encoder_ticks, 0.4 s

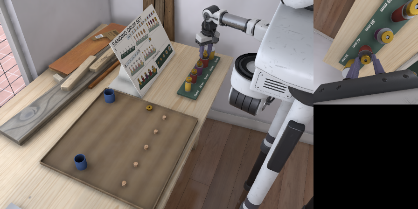R joints 99 91 -97 79 -88 83 -163, 546 -514 90, 1 0 -100, 59 81 0, 35. Torso joints 626. Base. Camera 195 713 952, 32 -63 -70, -89 -46 1
3172,3079,943,2952,1046,2990,189,35,626,0,0,2048

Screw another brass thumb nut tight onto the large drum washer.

3172,3080,948,2953,1047,2997,174,17,622,0,0,2048
